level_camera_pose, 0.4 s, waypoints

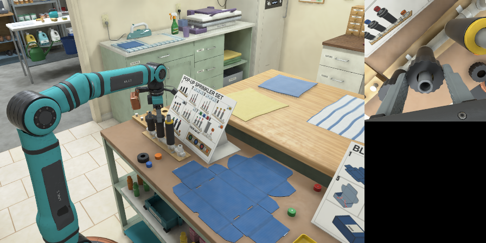R -141 651 1205, 0 100 0, 13 0 -99, 53. Base. Camera 793, -2 49 87, 100 4 0
R465663551500600500513500401053 B500500500

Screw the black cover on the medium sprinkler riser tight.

R465663551500600500463500407040
